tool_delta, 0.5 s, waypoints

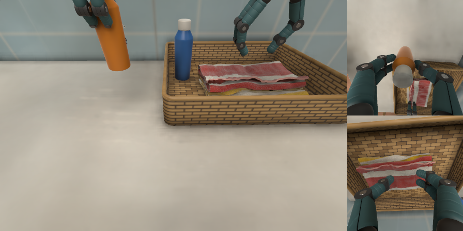R 186 104 343, 0 99 15, -100 1 -1, 47, tips 0 -33 146, 12 31 147, -12 31 147. L -113 36 291, -1 100 -1, -2 1 100, 37, tips 0 27 145, 12 -27 146, -12 -29 146. Base. Head 0 42. Camera 248, 0 67 74, 100 0 0

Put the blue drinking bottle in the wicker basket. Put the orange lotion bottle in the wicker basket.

R522464472500500500514t500492500i500508500m500508500 L457507500500500500485t500489497i500507499m500511497 B500500500
